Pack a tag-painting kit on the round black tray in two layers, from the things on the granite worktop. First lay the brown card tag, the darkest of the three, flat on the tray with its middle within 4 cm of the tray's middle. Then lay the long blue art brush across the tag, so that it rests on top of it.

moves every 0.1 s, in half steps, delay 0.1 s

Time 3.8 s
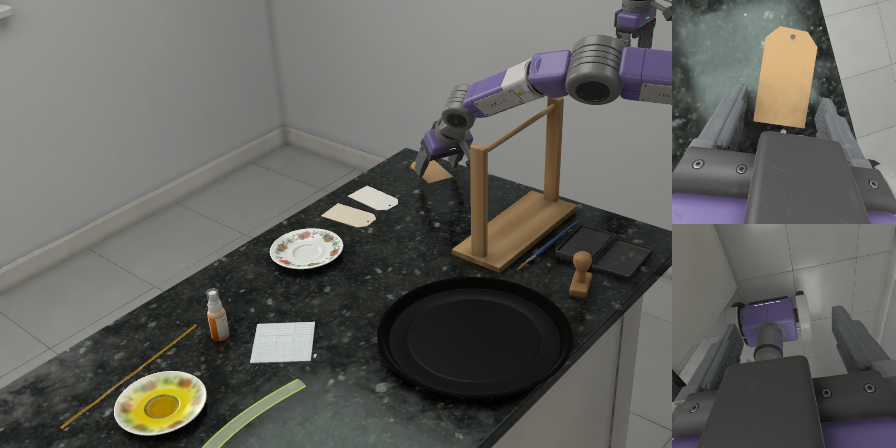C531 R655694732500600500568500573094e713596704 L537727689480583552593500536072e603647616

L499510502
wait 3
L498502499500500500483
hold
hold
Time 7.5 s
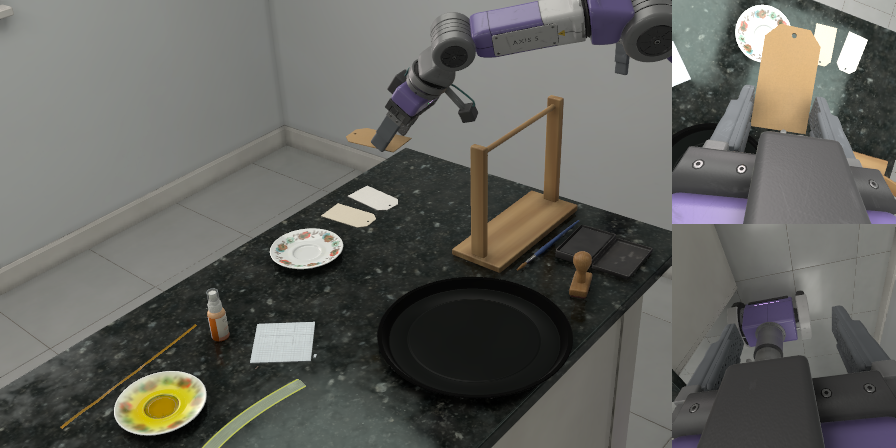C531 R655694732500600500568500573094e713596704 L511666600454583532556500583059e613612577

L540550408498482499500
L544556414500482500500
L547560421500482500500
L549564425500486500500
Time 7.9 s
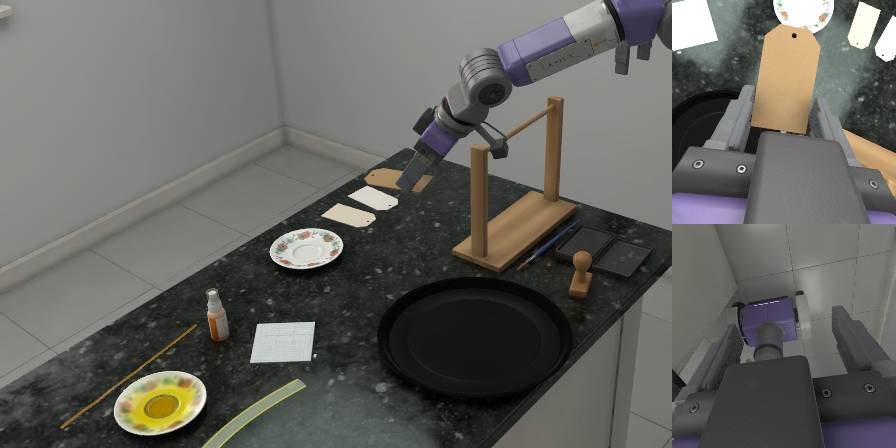C531 R655694732500600500568500573094e713596704 L519676579449583525544500590059e620605568

L548566426501490498500
L547568428501494498500
L546570430500496500500
L548572431
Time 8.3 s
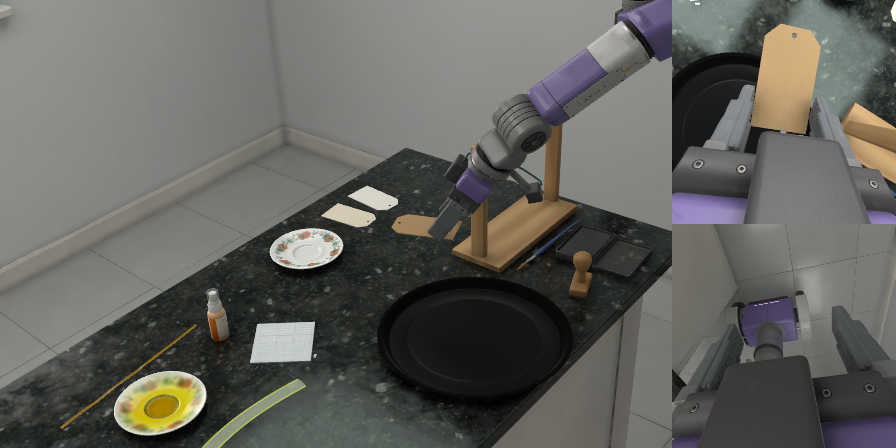C531 R655694732500600500568500573094e713596704 L530690563448583521536500593059e625605559

L547574432
L542574438
L536572444
L529566457
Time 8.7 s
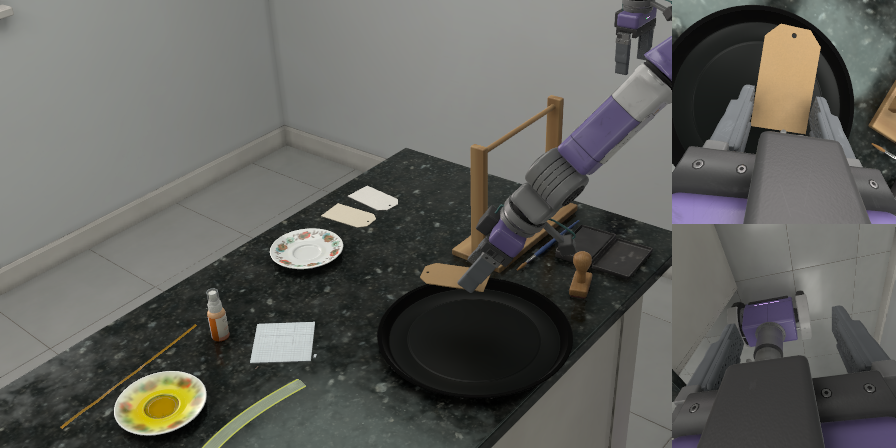C531 R656694732500600500568500573094e713596704 L540706549448583520535500594059e628611547

L522560469
L513548482
L508536491
L502520497
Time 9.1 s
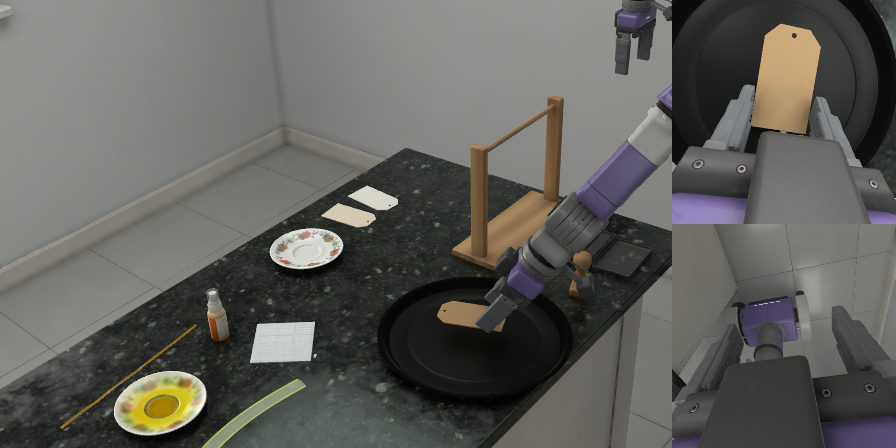C531 R655694732500600500568500573094e713596704 L545719541448583520536500593059e629619539

L501508498
hold
hold
L500510500
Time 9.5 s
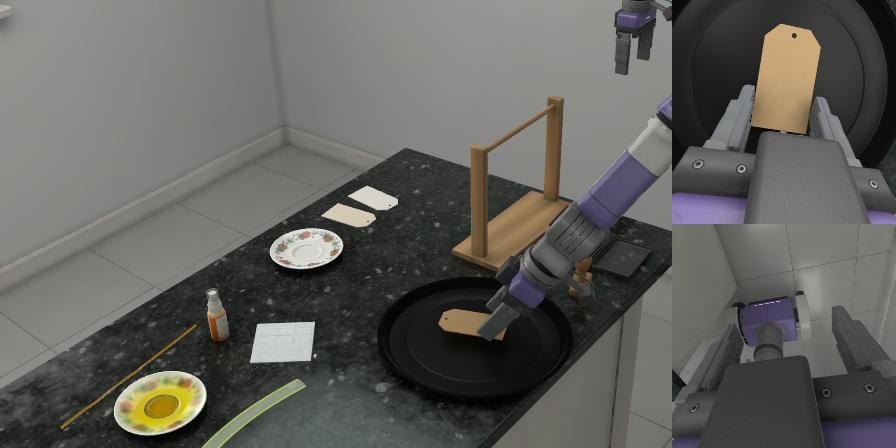C531 R655694732500600500568500573094e713596704 L545722541448583520536500593059e629621538

L500520500
L500526500
L500526500
L500520500
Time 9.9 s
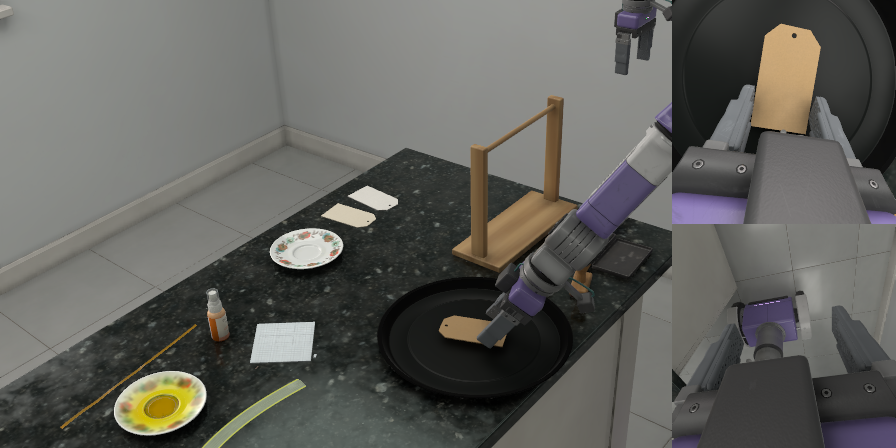C531 R655694732500600500568500573094e713596704 L545727541448583520535500593059e628624537

L500514500
L500506500
hold
hold
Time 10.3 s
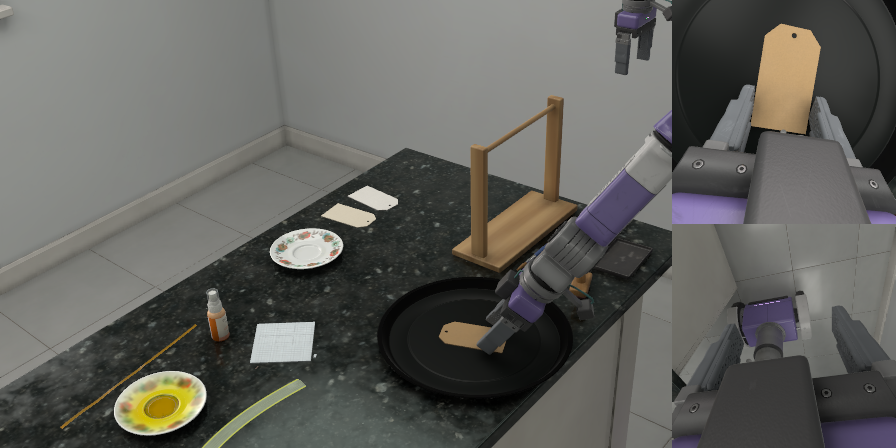C531 R655694732500600500568500573094e713596704 L545729541448583520535500593059e628627536

L500500500500500500513
hold
hold
hold
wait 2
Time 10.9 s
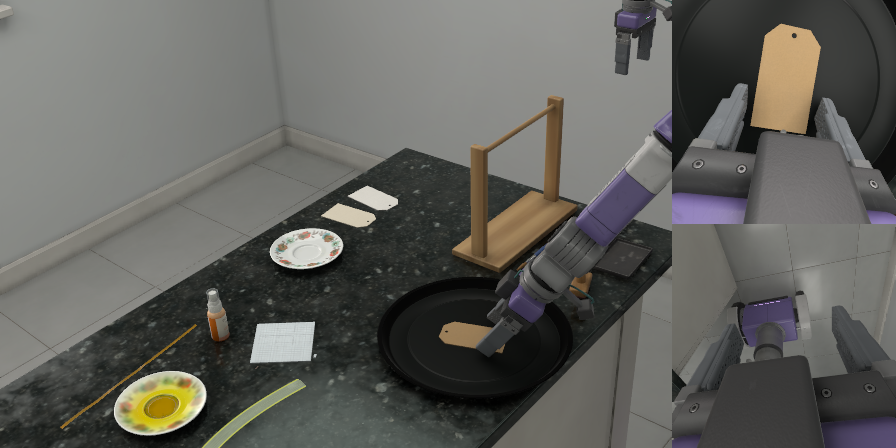C531 R655694732500600500568500573094e713596704 L545729541448583520535500593072e628627536

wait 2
L505484498497500496500
L513466501498500492500
L522448506495498484500
L531438510490492476500
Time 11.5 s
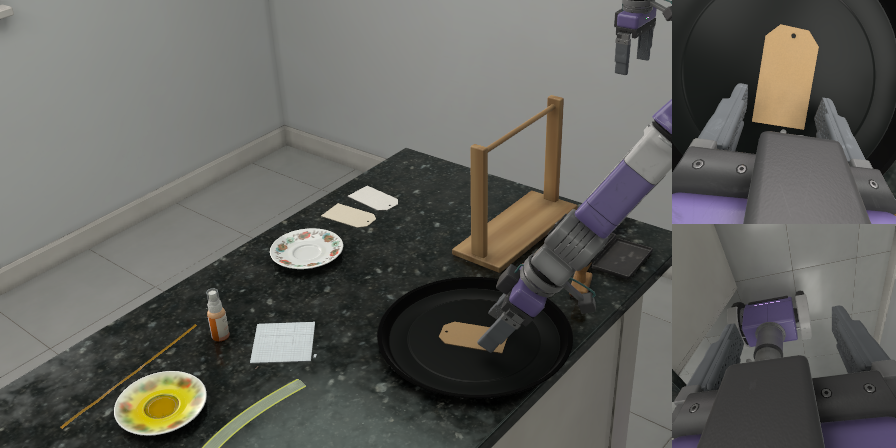C531 R655694732500600500568500573094e713596704 L546725541450584519535500594072e627622539

L537430523490484474500
L541432537492478473493
L542440547494474474500
L541452553496470479484
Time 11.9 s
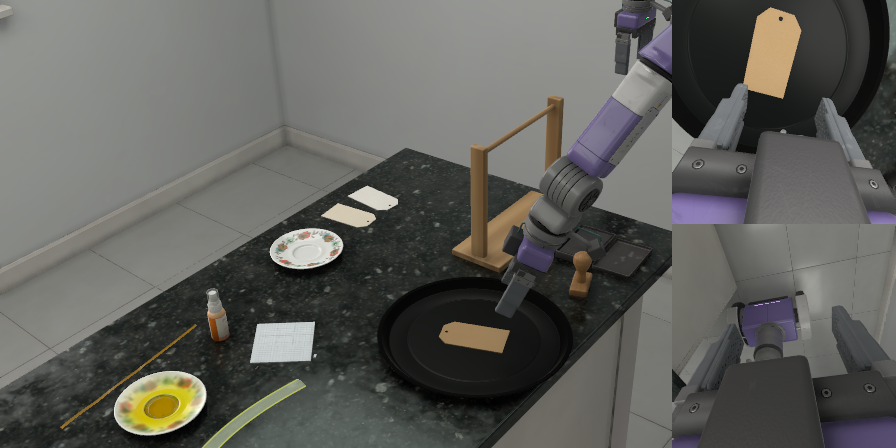C531 R655694732500600500568500573094e713596704 L554712546465593509526500597072e627605556

L539462557498466483500
L538470563500466484475
L538476567502464488500
L537482569502464492491
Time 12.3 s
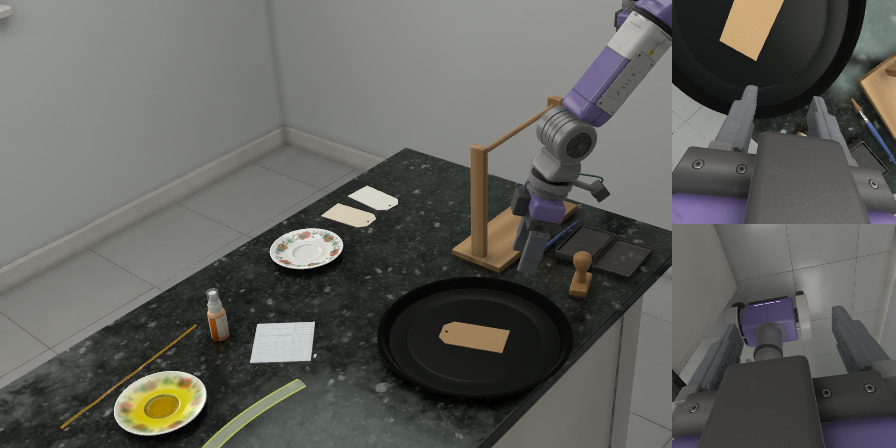C531 R655694732500600500568500573094e713596704 L563702558476597501502499600047e630595570

L536488571503464495500
L538496572503462495491
L538504572505462496500e512486523
L535510572504464497491e508490523
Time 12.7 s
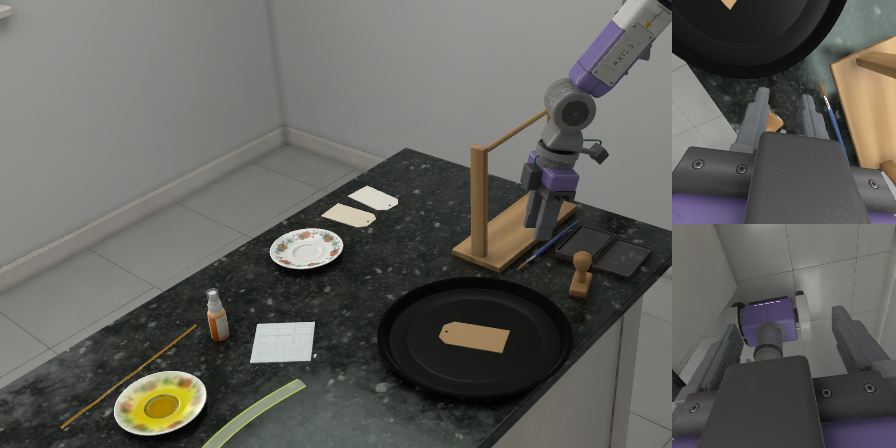C531 R656694732500600500568500573094e713596704 L571700573481598497475498597029e635589577

L536518571503464499500
L534524570503462499500
L532530569502462501500
L530536565502464501500
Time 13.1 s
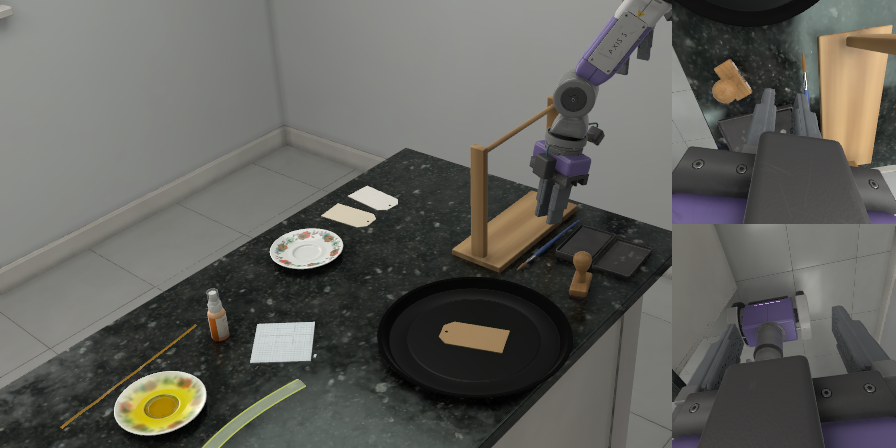C531 R656694732500600500568500573094e713596704 L579703588483598495449496586020e635588584

L526542563503470502500
L522548558503474502500
L514550549502480501500
L505548540502486501500
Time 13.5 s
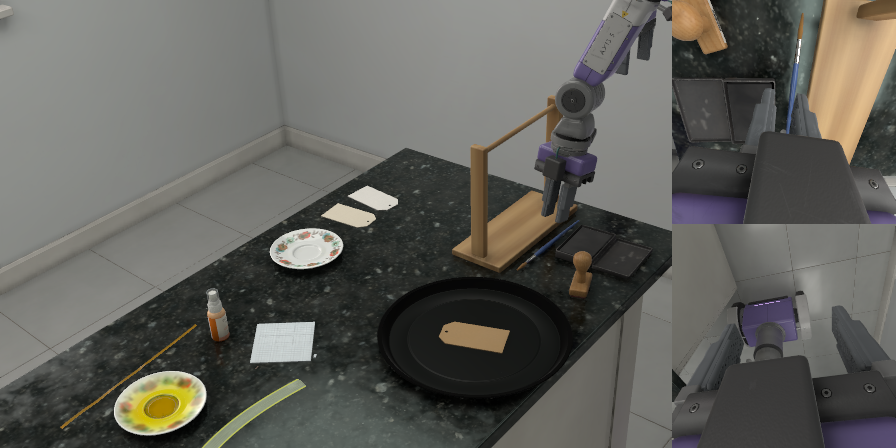C531 R655694732500600500568500573094e713596704 L585712602484598492431494572020e631590599

L500542528
L500532516
L501518507
hold
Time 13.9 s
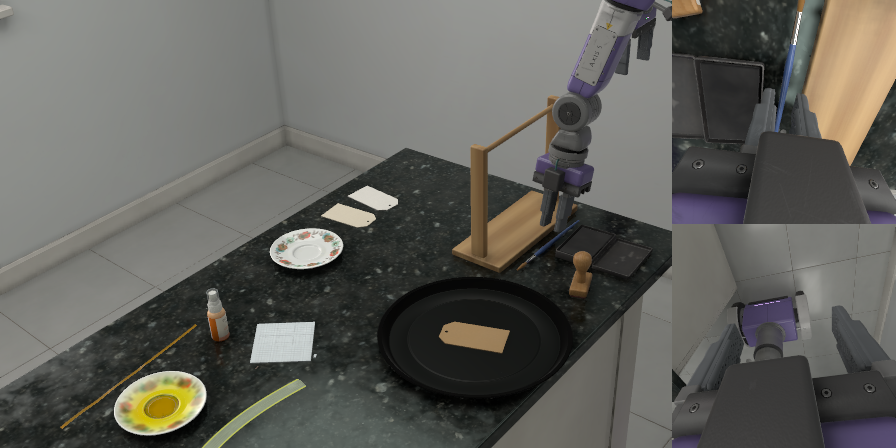C531 R655694732500600500568500573094e713596704 L585721609484598492427494568020e627596608

hold
hold
L498510499
L496522495
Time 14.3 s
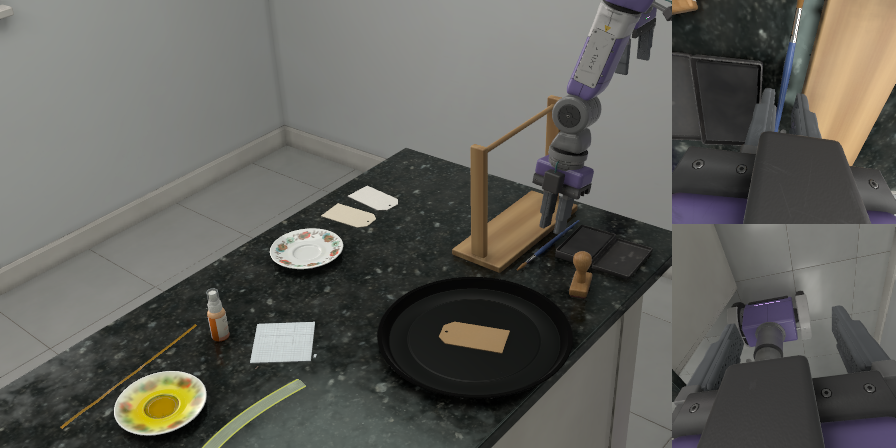C531 R655694732500600500568500573094e713596704 L585722609484598492427493568020e626597609

L493530496
L493532496
L495526497
L497518498
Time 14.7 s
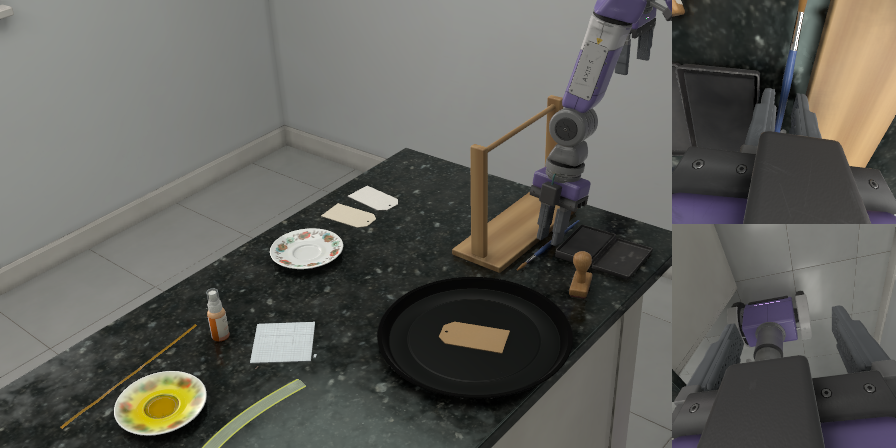C531 R655694732500600500568500573094e713596704 L584729608484598492427494568020e622601610

L498508499
hold
hold
L500500500499500502486
hold
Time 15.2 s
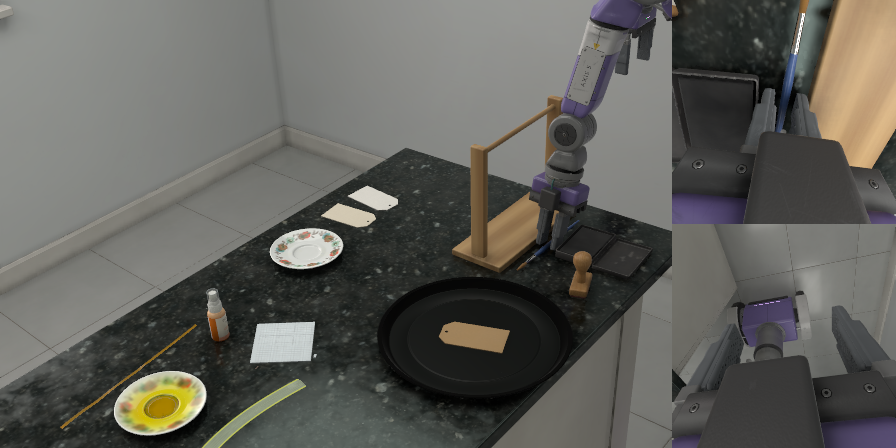C531 R655694732500600500568500573094e713596704 L584730608484598492427493568020e621603611

hold
hold
hold
hold
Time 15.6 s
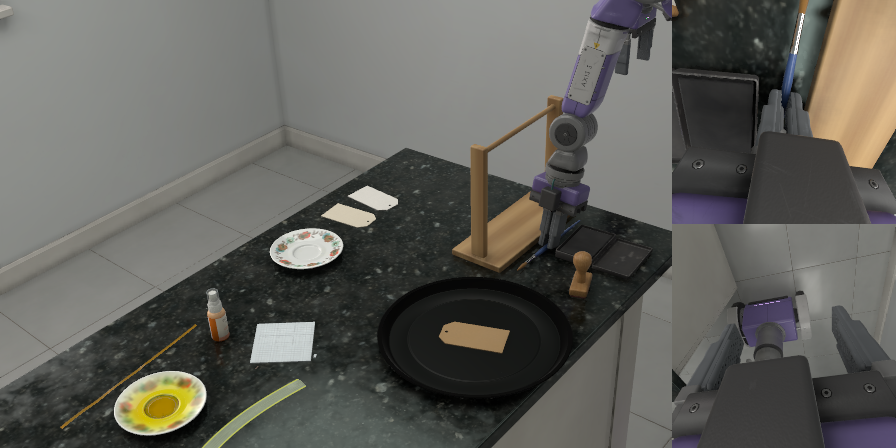C531 R655694732500600500568500573094e713596704 L584730608483598492427493568007e621603612

hold
hold
L501488498
L500472496
L500454491
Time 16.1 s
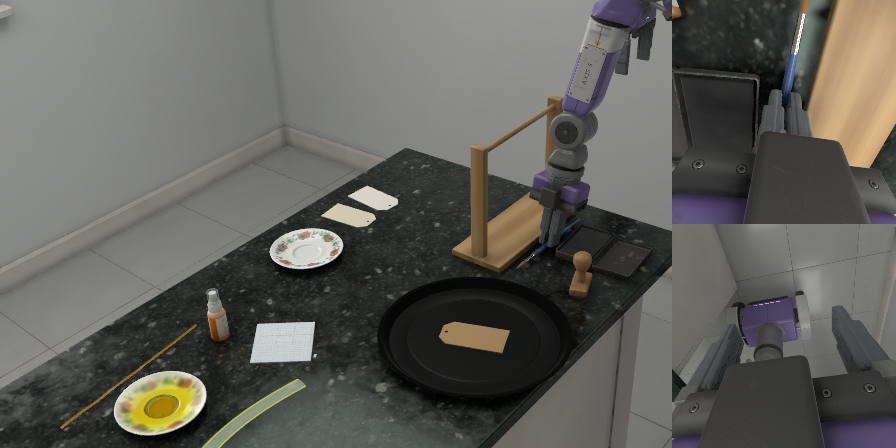C531 R655694732500600500568500573094e713596704 L583729608483598492427493568007e621602611

L499442481
L493432464500498500500
L484432443501496498500
L475448422499492497500
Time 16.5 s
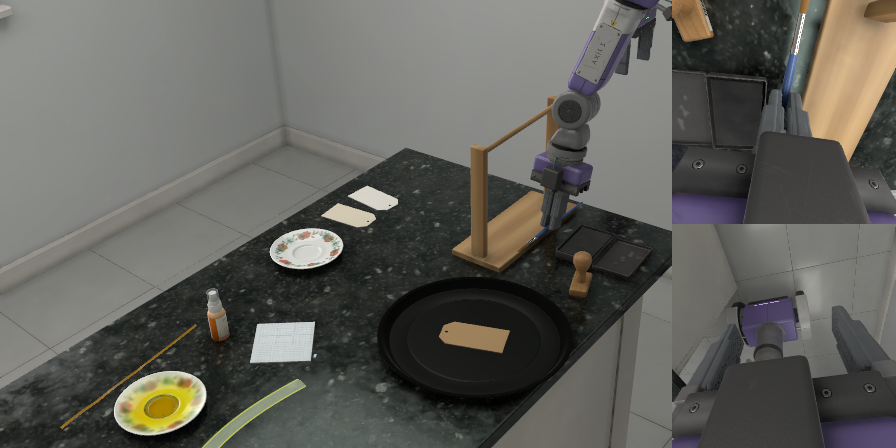C531 R655694732500600500568500573094e713596704 L583715602483598492426493567007e628594603

L466470410497490498500
L460488404497488498500
L456498404499486497500
L449502407499488497500
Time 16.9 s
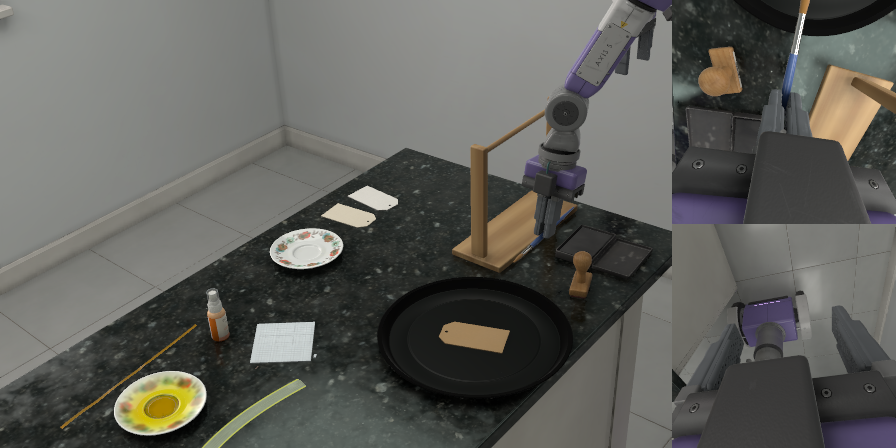C531 R655694732500600500568500573094e713596704 L575710582485598489421495561007e629591590

L444502411497488498500
L437502416497488498500
L432502421498488499500
L426504424498486499500
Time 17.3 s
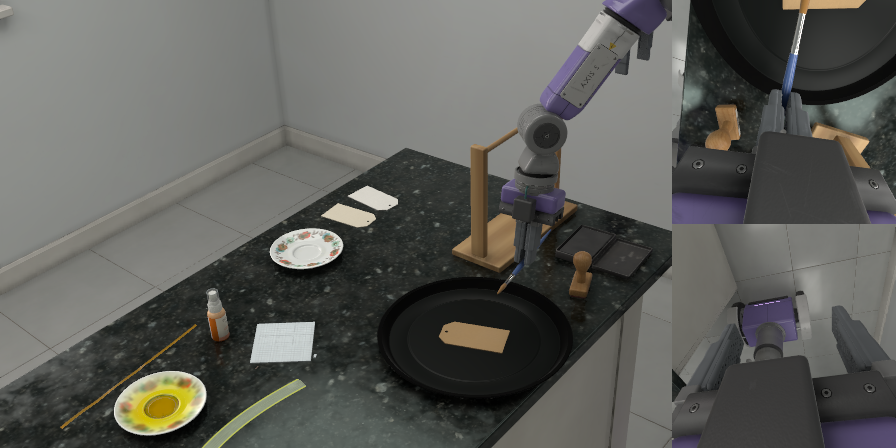C531 R655694732500600500568500573094e713596704 L562710563489598487416498554007e622598583

L423506429499486497500
L425512437499488497500
L431520443498490499500
L446532458497492501500
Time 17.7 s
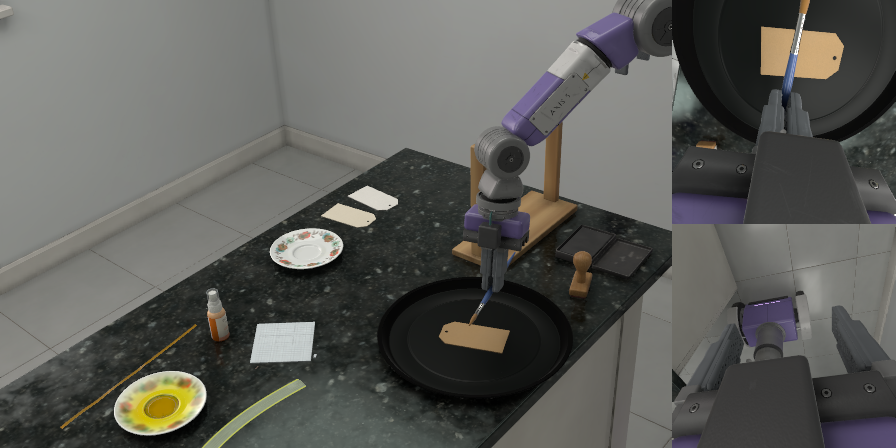C531 R655694732500600500568500573094e713596704 L546712548492599485411500545007e612612578

L462540469
L478538483499498502500
L489532491
L495518497
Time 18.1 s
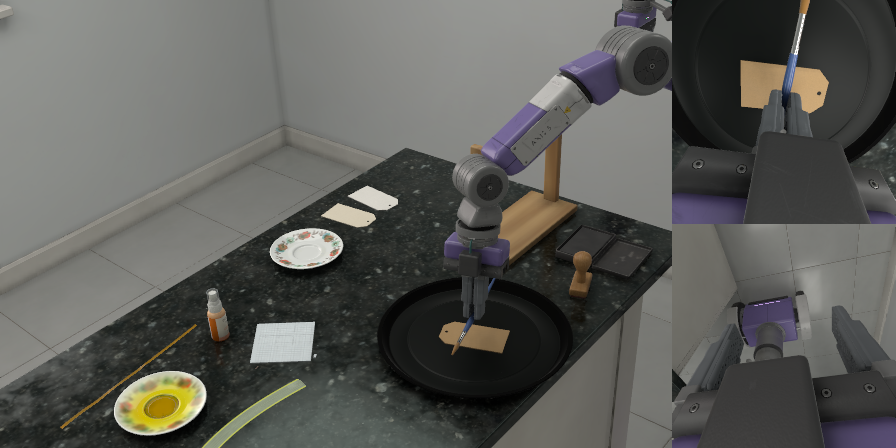C531 R655694732500600500568500573094e713596704 L539720543493598484409500542007e606626575

hold
hold
hold
L500510500
L500522500
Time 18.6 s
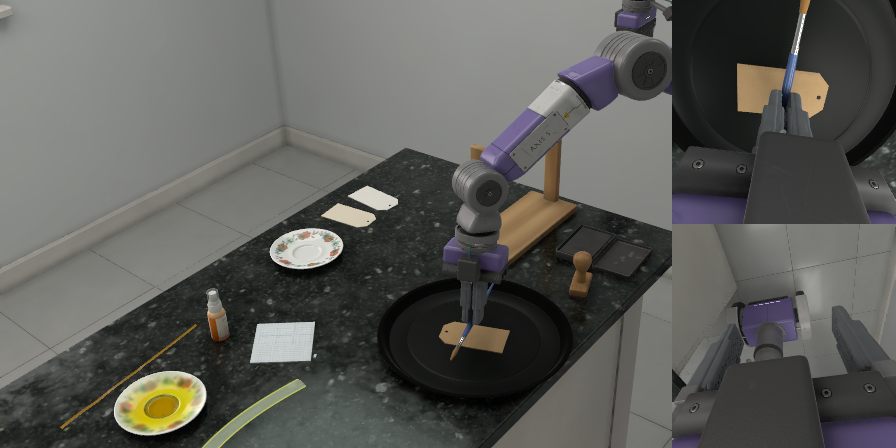C531 R655694732500600500568500573094e713596704 L539722542493598484409500542007e605628574

L500530500
L499528502
L499522502
L500514500
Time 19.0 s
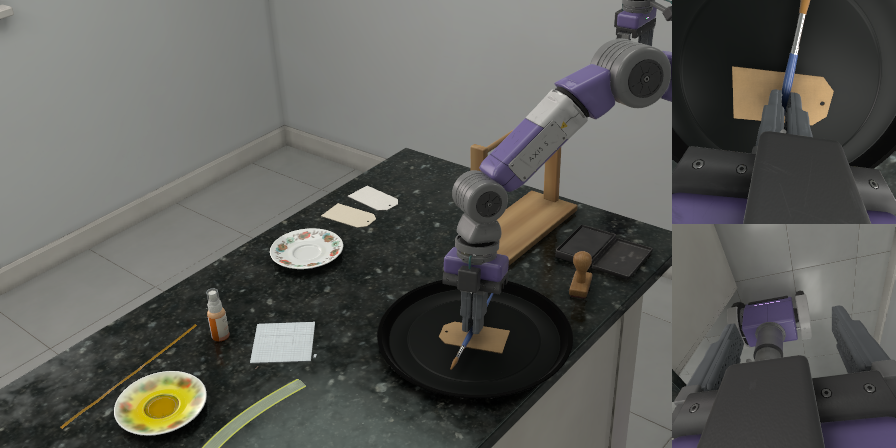C531 R655694732500600500568500573094e713596704 L539727542493598484409500542007e604632574

hold
L500502500
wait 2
L500500500500500500521
hold
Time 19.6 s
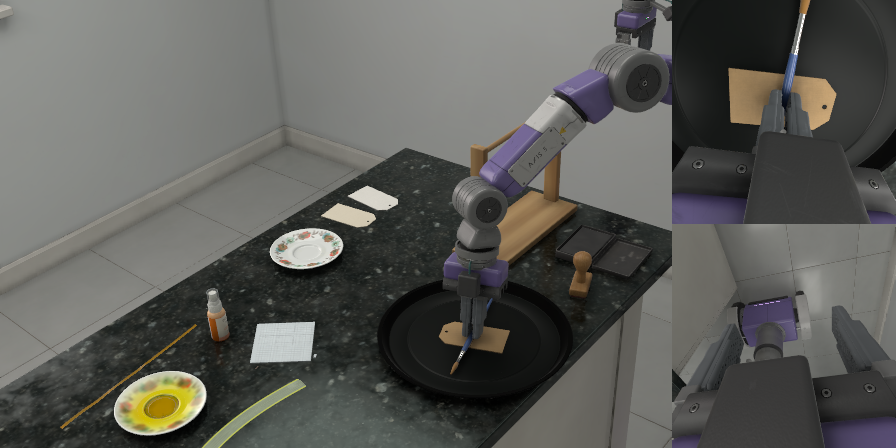C531 R655694732500600500568500573094e713596704 L539729542493598484409500542007e603633574

hold
hold
hold
hold
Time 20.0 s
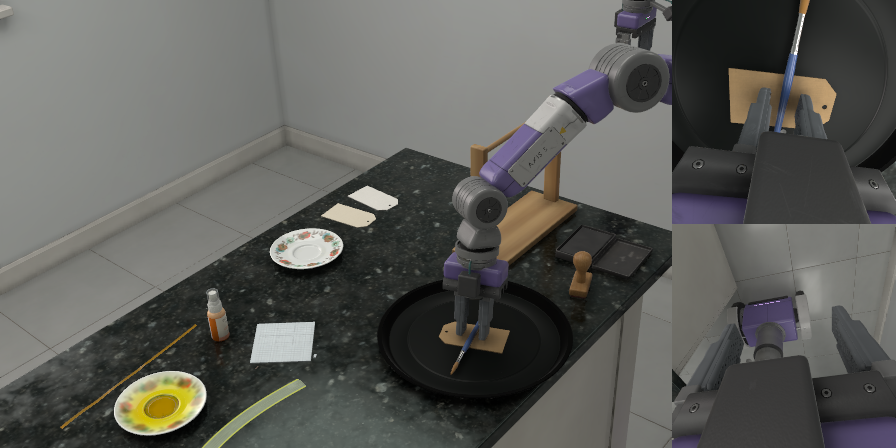C531 R655694732500600500568500573094e713596704 L539729542493598484409500542028e603633574

L500496500
L502482501
L505466503500500500522
L509448505
L516436509500500500540
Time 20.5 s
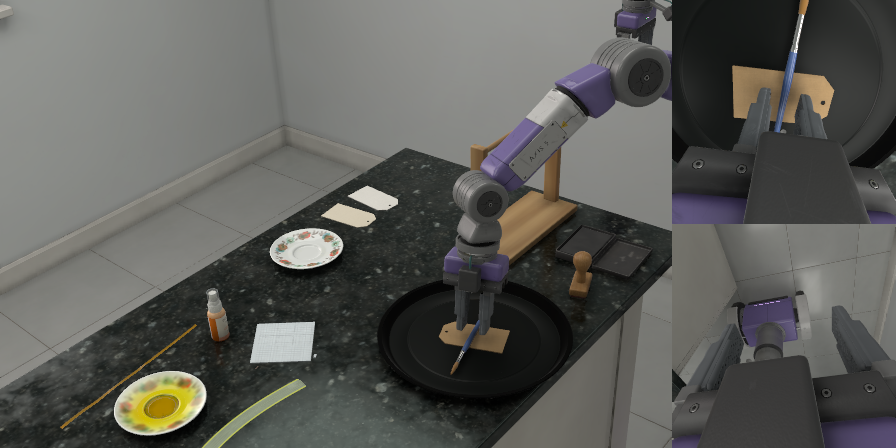C531 R655694732500600500568500573094e713596704 L539725543492598484409500542028e604630575

L525426512500500500540e530430501
L534422512501500498540
L540430511501500498538
L541444512
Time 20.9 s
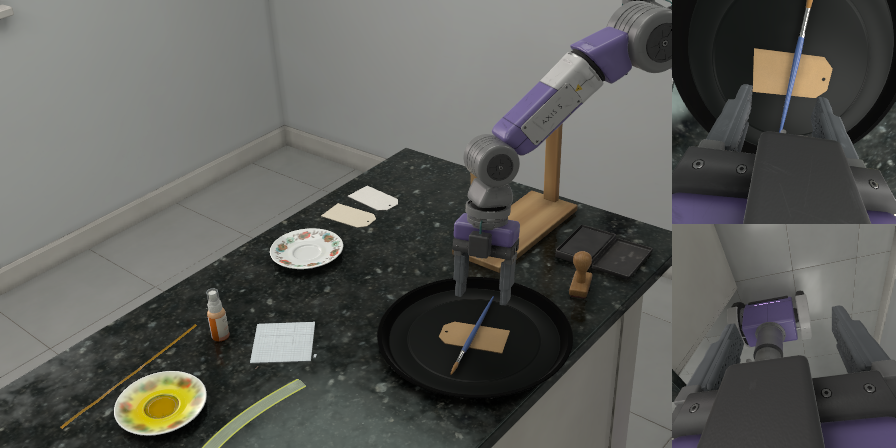C531 R655694732500600500568500573094e713596704 L544710545492598484409500542068e611616575

L537456512
L530468508
L519484504
hold
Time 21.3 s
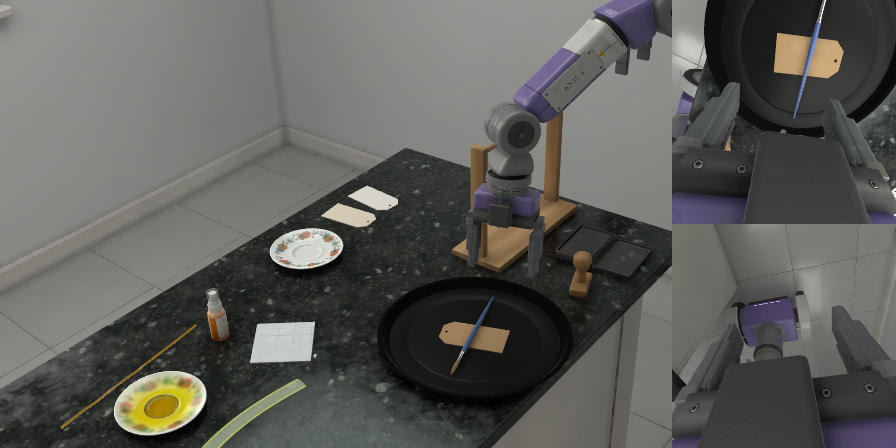C531 R656694732500600500568500573094e713596704 L552700547492598484409500542094e618604576

hold
L497500501
hold
hold
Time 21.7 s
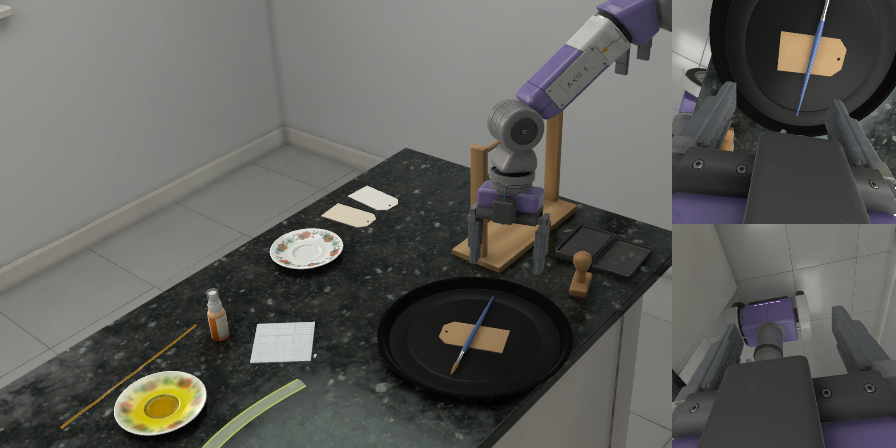C531 R655694732500600500568500573094e713596704 L553699547493598484409500542094e619604576

hold
L500500500
hold
hold
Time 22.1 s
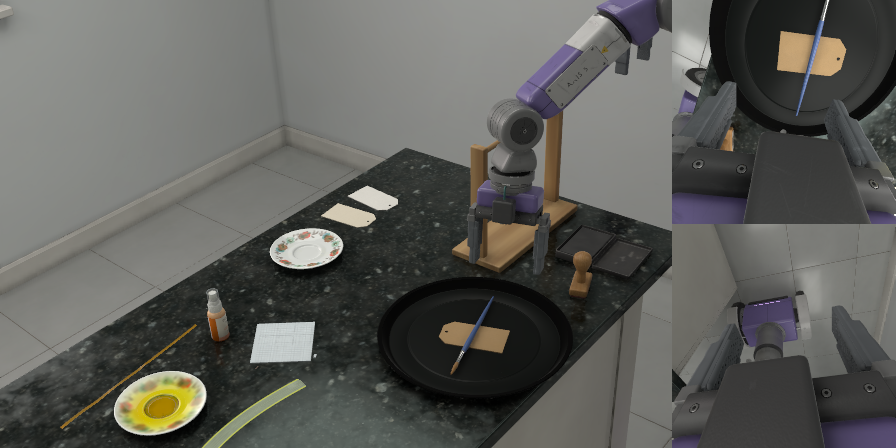C531 R655694732500600500568500573094e713596704 L553699547493599484409500542094e619604576

hold
hold
hold
hold
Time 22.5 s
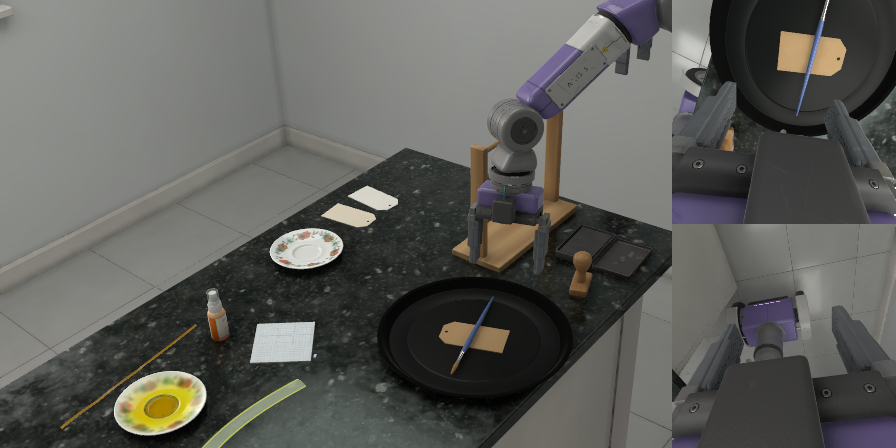C531 R655694732500600500568500573094e713596704 L553699547493599484409500542094e619604576

done
